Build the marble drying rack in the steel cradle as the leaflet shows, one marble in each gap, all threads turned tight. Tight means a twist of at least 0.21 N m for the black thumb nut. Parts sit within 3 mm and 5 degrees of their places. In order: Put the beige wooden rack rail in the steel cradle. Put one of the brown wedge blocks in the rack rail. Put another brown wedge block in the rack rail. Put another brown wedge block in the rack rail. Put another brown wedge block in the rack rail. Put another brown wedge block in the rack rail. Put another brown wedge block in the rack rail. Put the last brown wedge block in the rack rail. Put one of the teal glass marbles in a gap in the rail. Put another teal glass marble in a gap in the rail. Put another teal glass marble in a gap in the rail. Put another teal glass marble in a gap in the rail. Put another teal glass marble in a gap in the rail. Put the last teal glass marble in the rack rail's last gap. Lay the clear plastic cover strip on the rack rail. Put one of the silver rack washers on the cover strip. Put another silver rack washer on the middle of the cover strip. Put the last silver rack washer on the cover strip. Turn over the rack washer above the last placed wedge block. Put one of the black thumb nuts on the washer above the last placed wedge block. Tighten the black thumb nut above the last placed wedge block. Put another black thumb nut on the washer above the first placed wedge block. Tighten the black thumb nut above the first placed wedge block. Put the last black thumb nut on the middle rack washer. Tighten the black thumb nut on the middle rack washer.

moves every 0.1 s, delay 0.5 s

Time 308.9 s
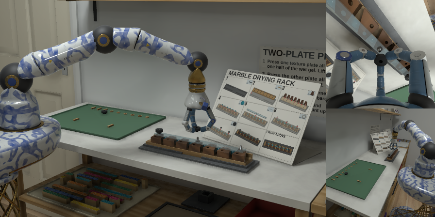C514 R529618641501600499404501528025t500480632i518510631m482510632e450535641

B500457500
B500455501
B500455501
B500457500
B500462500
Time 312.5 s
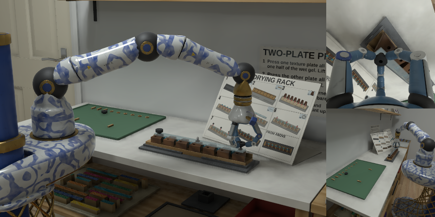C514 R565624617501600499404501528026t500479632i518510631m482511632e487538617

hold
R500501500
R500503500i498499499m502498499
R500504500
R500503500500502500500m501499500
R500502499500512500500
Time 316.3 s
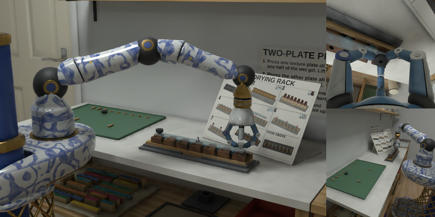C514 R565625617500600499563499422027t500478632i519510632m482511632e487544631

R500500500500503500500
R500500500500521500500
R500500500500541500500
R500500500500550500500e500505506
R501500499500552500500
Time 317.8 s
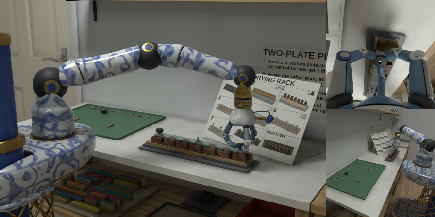C514 R566625617500600500411500455026t500480632i518509632m481512632e487549635

R499498501500494500500t500499500i499500499
R499497502500485500500t500497500i502502500m499498499
R499497502500467500500t500495500i504503500m497500500
R500498501500450500500t500495501i504503501m496502501
R500500500500442500500
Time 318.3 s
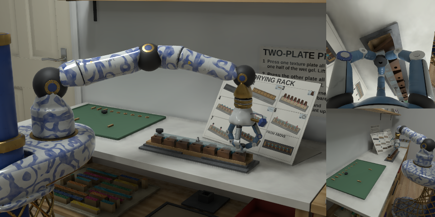C514 R566625617501600500400501491026t500480632i518510632m481513632e487549635

R500500499500441500500
R499499499500441499500t500499500
R499500500500442499500m499500500e500495498
R500500500500441500500
R500500500500441500500
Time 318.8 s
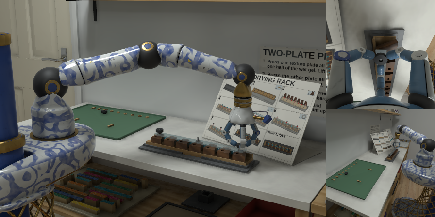C514 R566624618500600500421500438034t500475632i521512632m479512632e487547634

R500499499500441500500
R499499500500442500500
R500499500500442500500
R500500500500441500500
R500500500500441500500e499497496
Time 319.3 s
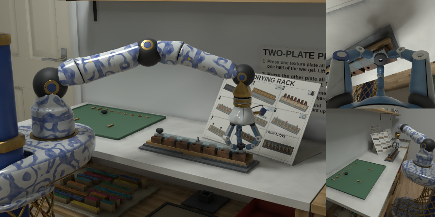C514 R566625617501600499521499402037t500474633i522513633m477513633e487544632

R500500500500441500500
R500500500500442500500
R500499500500441500500
R500499500500441500500
R500500500500441499500
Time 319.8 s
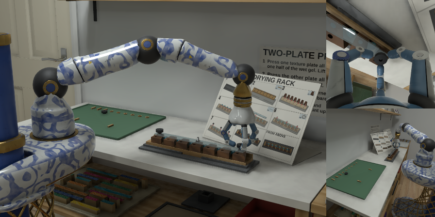C514 R565625617501600499597499474037t500474633i522513633m477513633e487542628

R499500500500442500500
R499499500500441500500
R500499500500441500500
R500500500500441499500e500498495
R500500500500442499500
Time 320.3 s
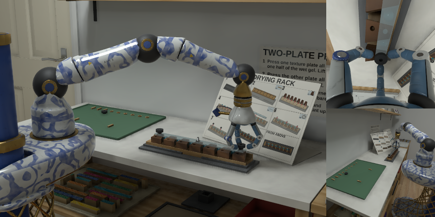C514 R565625617501600499566500575037t500474633i522513633m477513633e487540624

R500499501500442500500
R500500500499441500500
R500501500500445499500
R500500500500466500500
R500500499500488500500
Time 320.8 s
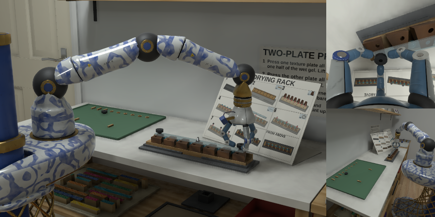C514 R565625617501600500463501593037t500474633i522513633m477513633e487539620

R500500500
hold
Rt500503500i497498500m503499500
Rt500509500i495497500m508496500
Rt500511500m509495500
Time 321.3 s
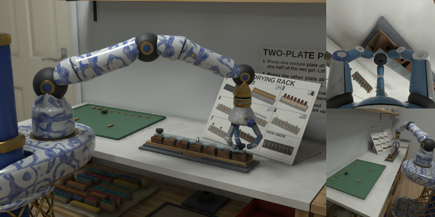C514 R565625617500600499405501532037t500474633i522513633m477513633e487539617

R499500501t500504500i495497500m505497500
Rt500497499i495497499m500500499
R499501500t500500498i497499498m503498497
R500501500500502500500t500502498m504497497
R500500501500514500500
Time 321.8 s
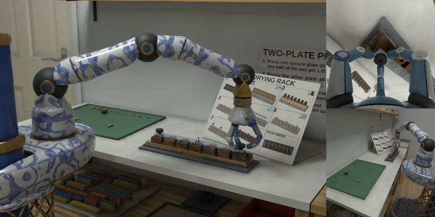C514 R565625617501600500405501533026t500480633i519511633m482511634e487539616

R500500501500528500500i498499499
R500501501500542500500
R500501500500552500500m503498499
R500500500500557501500
R500500500500558501500
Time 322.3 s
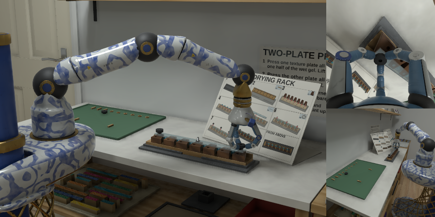C514 R565625617501600500407501536026t500478632i518510632m482510633e487538617

R500501500500559500500
R500501500500558500500
R500501500500559500500e500503511
R500501500500559500500m502496498
R500501500500559500500
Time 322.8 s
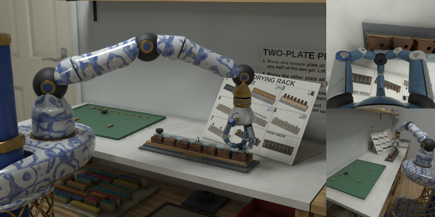C514 R565625617500600499480501598025t500478632i518509633m483510633e487539621

R500501500501558500500
R499500500501558500500
R499500500500559501500
R500501500500559501500
R500500500500559500500
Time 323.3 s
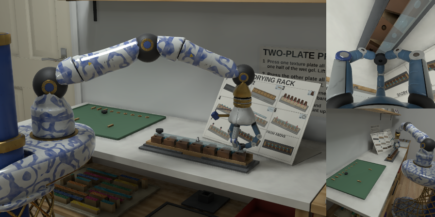C514 R565625617501600499578500563025t500479632i518509632m483510633e487540626

R500500499500558500500e499505509
R500501499500558500500
R500500500500558500500
R500500500500558500500
R500501500500558500500
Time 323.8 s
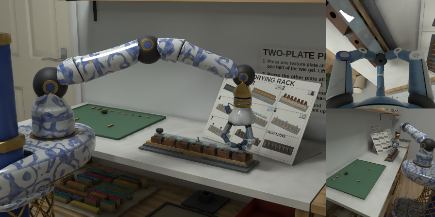C514 R565625617500600499595499469025t500479632i518509632m482510633e487542629

R500500500500559500500
R500500500500559500500
R500501500500559500500
R500501500500558500500t500501500i497499498m503498499
R500500500500558500500e501507507
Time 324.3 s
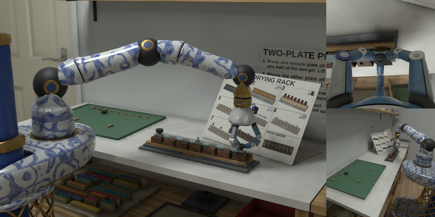C514 R565625617500600499517499401025t500479632i518509633m482509633e487545633

R500500500500558500500
R500501500500555500500
R500501500500534500500
hold
hold
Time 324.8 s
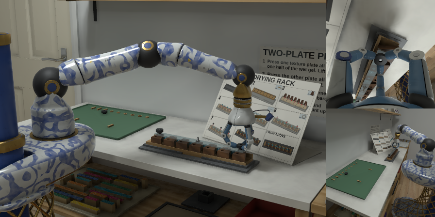C514 R565625617501600500414500449025t500478633i518509632m482509633e487547635

R500500500500500500500
hold
R500500500500499500500i497500499m502498499
R500500500500494500500t500501500i499500500m501499500
R500499500500486500500t500499500i501500500m499500500
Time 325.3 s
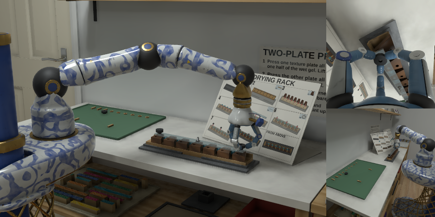C514 R565625618501600499400501500025t500478633i518509632m482510633e487549637

R500499500500469500500t500498500i501501500m499501500
R500500500500453500500t500498500i502501500m498502500
R500500500500446500500t500497500i502501500m498502500
R501499500500445500500t500496500i504501500m497503500e499499497
R501499500500445500500t500497500m497502500
R500500500500444500500i502502500
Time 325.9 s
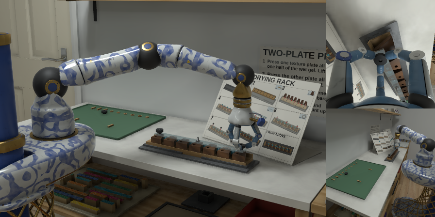C514 R565625618501600500403501475028t500477633i519510632m481509633e487548636

R500500499500444499500
R499500500500445499500m499501499
R499499500500445500500i500501500
R500499500500444500500
R500500500500444500500
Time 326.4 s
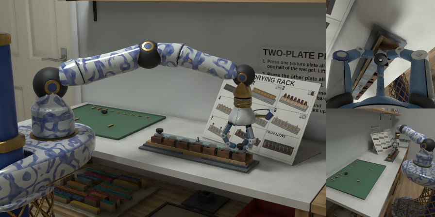C514 R566625617500600500471500404036t500473633i523511632m478513633e487546633

R500500500500445500500
R500499500500445500500
R500500500500445500500e499498498
R499500500500445500500
R500500501500445500500
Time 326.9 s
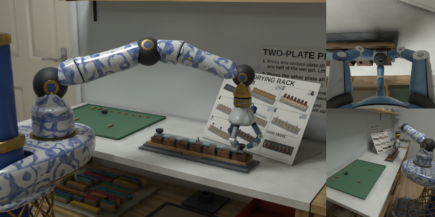C514 R565625617501600500561499420037t500473633i523513633m477513632e487543630

R500500500500444500500
R500500500500444499500
R500499500500444499500
R500499500500445500500
R500500500500445500500
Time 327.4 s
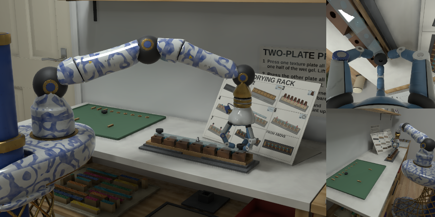C514 R565625617500600499598500522038t500473633i523513633m477513632e487542628

R500500500500444500500
R500499500499445500500
R500499501500445499500
R499500500500444499500
R499500500500444500500
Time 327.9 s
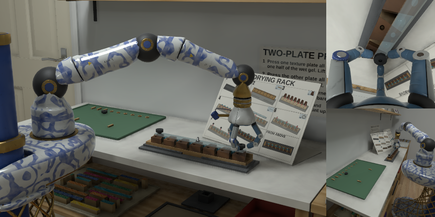C514 R565625617501600500530500596038t500473633i523513633m477514632e487540623

R500500500500445500500e500501496
R500501501500449500500
R499500501499468500500
R500500500500489500500
hold
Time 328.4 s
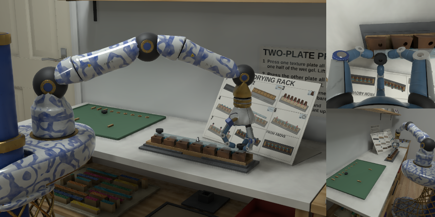C514 R565625617501600500432501574038t500473633i523513633m477514632e487539618

R500500499500500500500
hold
Rt500504500i498499500m502499500
Rt500509500i493496500m507496500
Rt500503500i497499500m503498500
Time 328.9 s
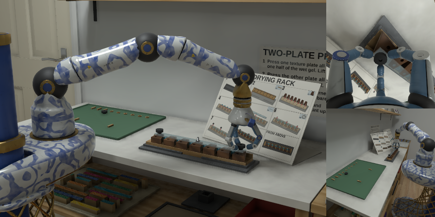C514 R565625618500600500405500533038t500473633i523513633m477514632e487539618

Rt500501499i497498499m503498499
Rt500500498
Rt500502499i497498499m502499499
R500499500500502500500
R500499500500514500500
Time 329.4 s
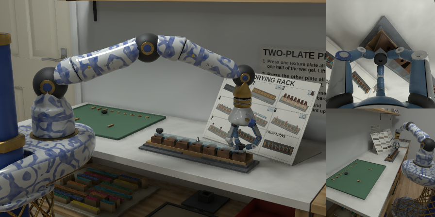C514 R565625617500600499405500533028t500478633i519511633m481511632e487539618

R500500499500528500500t500502500
R500500499500542500500t500502499
R500500500500553500500m501498499
R500500500500558500500
R500500500500558500500
R500500500500558500500
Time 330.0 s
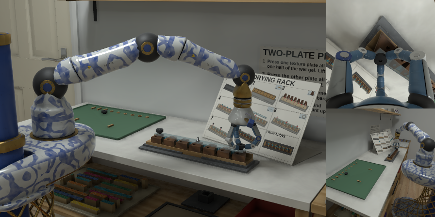C514 R565625617500600499411501546026t500479632i518510633m482511632e487539618

R500500499500558500500
R500500500500558501500
R500500500501558501500
R500500500500559500500
R499500500500559500500
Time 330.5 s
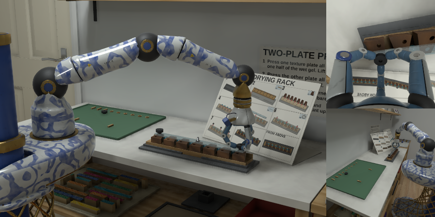C514 R565625617501600499491501600026t500479632i518510632m482511632e487539622

R499500500500558500500i497500498m501497499
R500500499500558500500e500505510
R500500499500558500500
R500500500500559500500
R500500500500558500500i497500499
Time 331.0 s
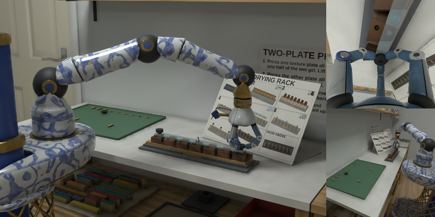C514 R565625617501600499590500544026t500479632i518510633m482511632e487541626

R500499500500558500500m502500500
R500499500500559500500
R500500499500559500500
R500500500500558500500
R500500500500558500500
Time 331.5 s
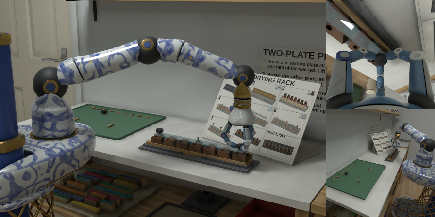C514 R565625617500600499586499449026t500480632i518510632m481509632e487543630

R500500500500558500500e500507508
R500500500500559500500
R500500500500558500500
R500500500500558500500
R500500500500558500500
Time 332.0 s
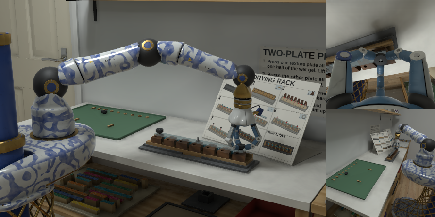C514 R565625618500600499494499400026t500479632i518511632m482510632e487546633

R499500500500554500500
R499500500500534500500
R500500500500513500500
hold
hold
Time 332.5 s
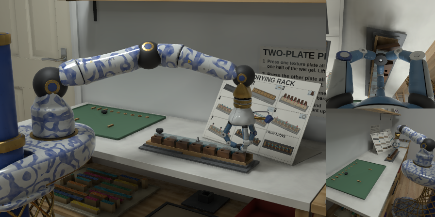C514 R565625618501600500405500470026t500479632i518511632m482510632e487548636

R499499500500494500500t500501500i499499500
R499499500500485500500i499500500m501500500
R500499499500468500500t500499500i501500500m500501500
R500499499500453500500t500499500i501501500m499501500e500500498
R500499500500446500500t500498500i502501500m498501500
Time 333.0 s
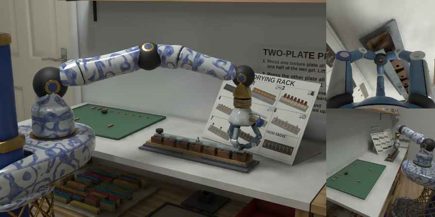C514 R565625618501600500400501500026t500479632i518511632m482510632e487549637

R500500501500444500500t500497500i503501500m497501500
R500500500500444499500t500496500i503501500m497502500
R500499499500444499500i503501500
R500499499500445500500
R500500500500445500500m499501500
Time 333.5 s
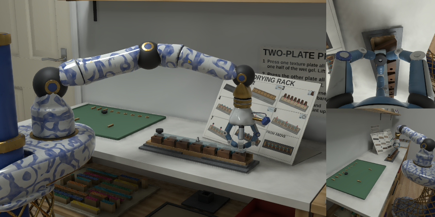C514 R565625618500600500421500439029t500477633i519512633m481511632e487548635

R500499500500444500500
R500499499500444500500i501500500
R500500500500444500500
R500500500500444500500e499497497
R499500500500444500500
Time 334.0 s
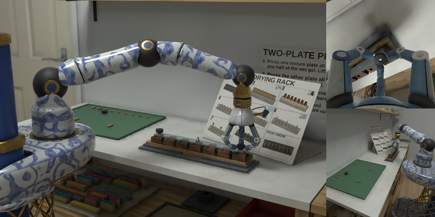C514 R565625617500600499502499400036t500474632i522513633m478512632e487545633

R500500500500445500500
R500500500500444500500
R500500500500444500500
R500499500500445500500
R500499500500445500500
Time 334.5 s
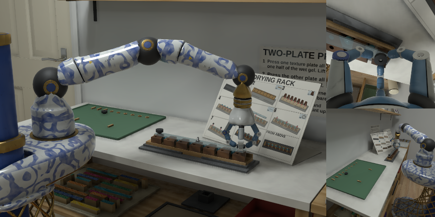C514 R565625617500600499592499462037t500473633i523513633m477513632e487543630

R500500500500445500500
R500500500500444500500
R500500500500444500500
R499500500500448500500e500498496
R500500500500468500500
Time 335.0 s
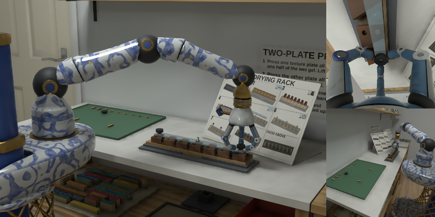C514 R565625617500600499585500552037t500473633i523513633m477513632e487541626

R500500501500489500500
hold
hold
Rt500503500i497499500m502499500
Rt500509500i492496500m507496500
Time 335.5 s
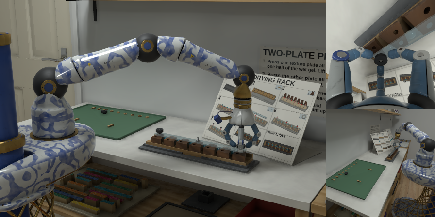C514 R565626617500600499501501600037t500473633i523513633m477513632e487540622

Rt500501500i499499500m501500500
Rt500501499i497498498m503499498
Rt500498500i497498500m501500500
Rt500499500m500500501
Ri496498501m499500501
Rt500501499i499499499m502499499
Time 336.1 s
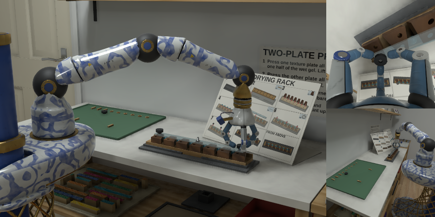C514 R565626617500600499500501600028t500479633i519511633m481511633e487540622

Rt500502499i499499498m503498498
hold
hold
hold
R500500500500502500500
R500500500500513500500
